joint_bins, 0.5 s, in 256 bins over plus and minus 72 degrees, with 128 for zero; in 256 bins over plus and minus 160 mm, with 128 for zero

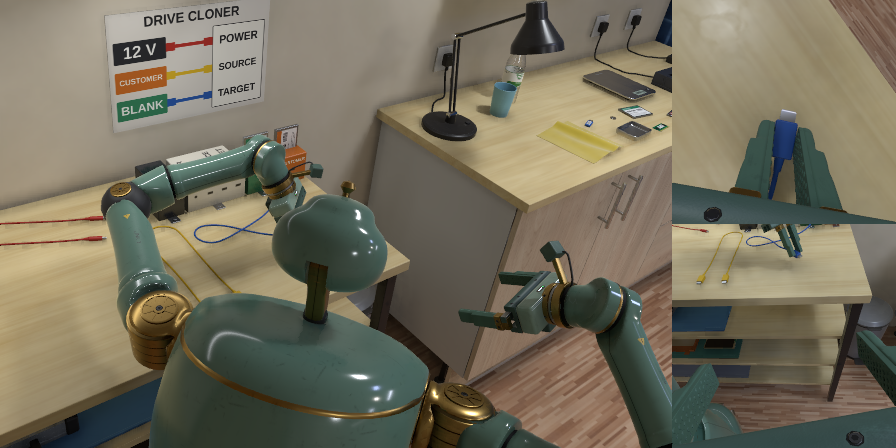R joints 95 113 -28 136 -42 70 -54, 359 -242 223, 41 76 -50, 91 -41 11, 110. L joints 120 47 -84 95 -93 88 -57, 611 147 52, 9 -51 -85, -98 -17 0, 17. Torso joints 109. Base. Camera -563 -185 938, 80 19 -57, 30 -95 12

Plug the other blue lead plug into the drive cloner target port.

128 128 128 128 128 128 128 255 135 134 126 134 116 123 167 0 128 128 128 128
